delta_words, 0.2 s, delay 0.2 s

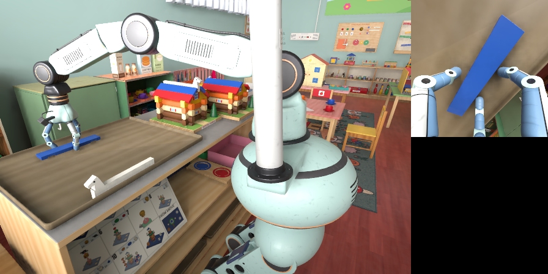R -492 357 763, 0 100 0, -82 0 57, 75, tips 0 -46 147, 39 23 146, -39 23 146. Base. Camera 1197, 0 40 92, 100 -1 0

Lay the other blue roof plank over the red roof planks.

R up 2 close 19t500514500i491494500m509494500 B500500500
